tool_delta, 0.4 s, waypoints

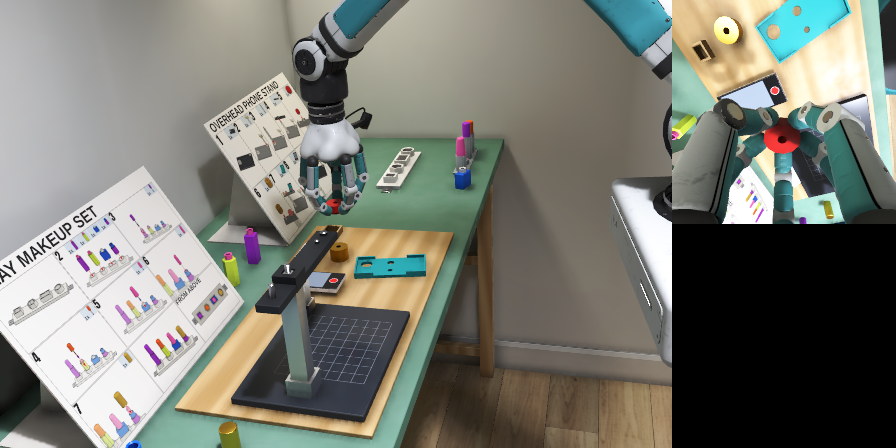R -49 491 1163, 0 100 1, -7 1 -100, 28, tips 0 -22 147, 19 -6 147, 12 17 147, -14 18 147, -23 -8 146. Base. Camera 670, -4 42 91, 100 10 0

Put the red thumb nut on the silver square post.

R485614443499500446485t500510495i485505492m491488492r510488492l513503494 B500500500
